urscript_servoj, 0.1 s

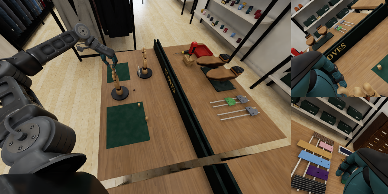R joints 36 106 -28 131 -110 78 -103, 422 -458 1103, 0 1 -100, 76 -65 0, 56, tips 15 11 124, 24 82 125, 6 82 125, -10 41 66. L joints 92 109 -91 89 122 -71 -61, 363 639 1033, 1 -1 -100, -81 59 -1, 8, tips 15 -34 124, 24 -58 125, 6 -56 125, -11 -43 56. Torso joints 349. Base. Head 53 56. Camera 203 57 1501, 34 45 -83, 80 -60 0
servoj([0.6231, 1.8495, -0.4812, 2.2788, -1.9159, 1.3602, -1.7962]) # right
rq_move(107) # right
set_thumb([0.015, 0.011, 0.124]) # right
set_index([0.024, 0.082, 0.125]) # right
set_middle([0.006, 0.082, 0.125]) # right
set_ring([-0.010, 0.041, 0.066]) # right
servoj([1.6095, 1.8960, -1.5843, 1.5473, 2.1260, -1.2436, -1.0613]) # left
rq_move(233) # left
set_thumb([0.015, -0.034, 0.124]) # left
set_index([0.024, -0.058, 0.125]) # left
set_middle([0.006, -0.056, 0.125]) # left
set_ring([-0.011, -0.043, 0.056]) # left
set_torso([0.349])
set_base([0.000, 0.000, 0.0000])
set_head([0.9263, 0.9792])

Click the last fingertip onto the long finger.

servoj([1.5983, 1.8983, -1.6182, 1.5505, 2.1360, -1.2014, -1.0775]) # left
rq_move(255) # left
set_thumb([0.016, -0.050, 0.119]) # left
set_index([0.022, -0.049, 0.122]) # left
set_middle([0.005, -0.050, 0.122]) # left
set_ring([-0.010, -0.042, 0.056]) # left
set_base([0.000, 0.000, 0.0001])
